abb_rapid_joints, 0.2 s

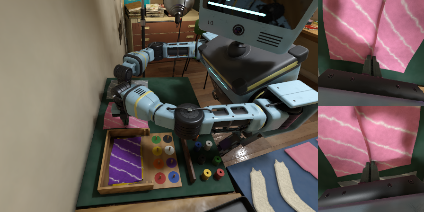R joints 112 27 -82 79 80 -92 -31, 598 -160 14, -1 0 -100, 99 -14 -1, 3. L joints 119 -2 -93 51 89 -85 -46, 618 -15 14, 0 0 -100, -99 15 0, 2. Torso joints 319. Base. Camera 605 502 643, -21 -68 -70, -97 24 6
T_ROB_R: MoveAbsJ [112.2,27.3,-81.6,78.9,80.3,-92.0,-31.4], vmax, fine, tool0;
T_ROB_R: g_MoveTo 2.5;
T_ROB_L: MoveAbsJ [118.9,-1.8,-93.0,51.0,88.6,-85.1,-45.8], vmax, fine, tool0;
T_ROB_L: g_MoveTo 2.5;
Set_torso [318.8];
Set_base [0.0,0.0,0.0];

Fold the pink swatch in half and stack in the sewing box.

T_ROB_R: MoveAbsJ [112.1,27.3,-81.6,78.8,80.3,-92.0,-31.5], vmax, fine, tool0;
T_ROB_R: g_MoveTo 4.8;
T_ROB_L: MoveAbsJ [118.9,-1.9,-93.0,50.7,88.6,-85.1,-46.0], vmax, fine, tool0;
T_ROB_L: g_MoveTo 4.6;
